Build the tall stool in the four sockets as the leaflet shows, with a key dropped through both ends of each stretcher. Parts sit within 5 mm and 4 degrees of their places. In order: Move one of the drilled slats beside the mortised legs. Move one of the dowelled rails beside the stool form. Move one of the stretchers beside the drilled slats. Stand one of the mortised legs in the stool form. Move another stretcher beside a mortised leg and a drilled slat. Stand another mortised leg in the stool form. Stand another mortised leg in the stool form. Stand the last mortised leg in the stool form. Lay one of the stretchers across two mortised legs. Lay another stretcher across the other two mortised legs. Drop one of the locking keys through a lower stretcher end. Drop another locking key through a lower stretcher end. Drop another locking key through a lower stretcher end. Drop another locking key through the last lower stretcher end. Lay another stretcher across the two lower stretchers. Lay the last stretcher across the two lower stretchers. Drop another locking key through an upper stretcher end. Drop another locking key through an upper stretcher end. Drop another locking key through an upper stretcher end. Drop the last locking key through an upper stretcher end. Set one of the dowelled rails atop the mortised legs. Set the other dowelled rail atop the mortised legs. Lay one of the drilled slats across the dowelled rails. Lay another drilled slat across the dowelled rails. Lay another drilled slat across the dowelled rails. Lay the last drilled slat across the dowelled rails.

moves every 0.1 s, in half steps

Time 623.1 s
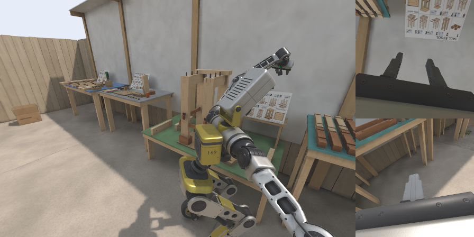C522 R672619259590537522524499403000e582612305 L686531528554556562430489571052e603546513

R504500502 L498502504
R504500502 L498502504
hold
hold
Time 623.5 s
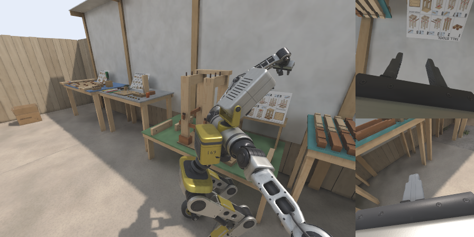C522 R672619258590537521524498403000e581611304 L686531528555556562431489571052e604546513

hold
hold
L502524500496500502500
L506552498492502505500
L510580499487502509500
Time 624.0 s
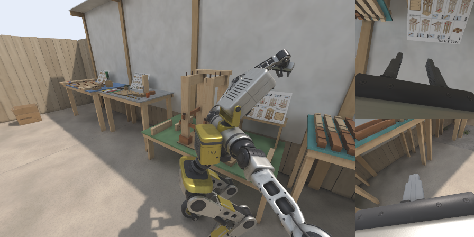C522 R672619258590537521523499403000e580611304 L687534527554558561431490572052e604547516

L510594495483502511500
L509604491481502511500
L507606488481502511507
L505604486481502513500
